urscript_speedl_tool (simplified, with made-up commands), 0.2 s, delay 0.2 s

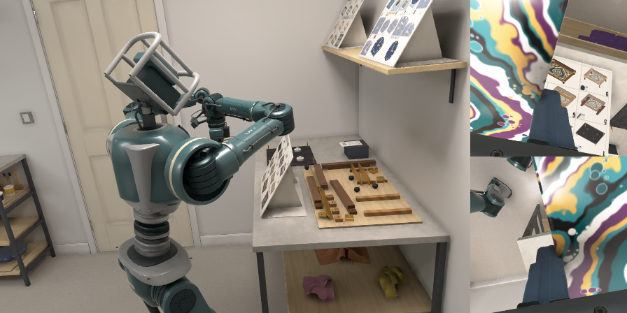R -104 454 1318, 0 100 0, 4 0 100, 0. L -96 455 1575, 35 94 -1, 3 -1 100, 0. Base. Camera 770, -3 33 94, 99 11 0

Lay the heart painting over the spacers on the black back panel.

right: speedl(in_tool([0.000, 0.000, 0.000, 0.00, 0.00, 0.00]), a=5)
right: rq_move(252)
left: speedl(in_tool([0.000, 0.000, 0.000, 0.00, 0.00, 0.00]), a=5)
left: rq_move(255)
set_base([0.011, 0.042, 0.00])
